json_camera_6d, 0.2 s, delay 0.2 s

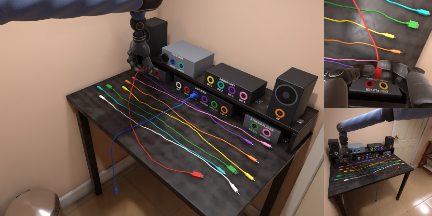R -110 -191 1406, -1 74 68, -79 -42 45, 9, tips 0 -19 158, 15 9 159, -15 18 160. Base. Camera 775, 1 -80 -60
{"arm": {"position": [-0.110, -0.191, 1.406], "rotation": [-0.616, 0.526, -0.586, -0.787, -0.423, 0.448], "gripper": 0.009, "thumb": [0.000, -0.019, 0.158], "index": [0.015, 0.009, 0.159], "middle": [-0.015, 0.018, 0.160]}, "base": [0.000, 0.000, 0.000]}

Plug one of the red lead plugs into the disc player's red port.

{"arm": {"position": [-0.076, -0.171, 1.450], "rotation": [-0.715, 0.475, -0.512, -0.699, -0.486, 0.525], "gripper": 0.000, "thumb": [0.000, -0.003, 0.149], "index": [0.015, -0.004, 0.153], "middle": [-0.015, 0.004, 0.153]}, "base": [0.000, 0.000, 0.000]}
